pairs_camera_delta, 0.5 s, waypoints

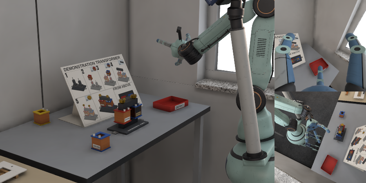R 175 -209 2048, -19 -20 96, 92 31 24, 142, tips 0 -82 147, 71 41 147, -71 41 147. Base. Camera 717, -1 -96 -28

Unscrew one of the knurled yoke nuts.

position x=+0 y=+40 z=+11 | base forward=+0 left=+0 turn_left=+0.0
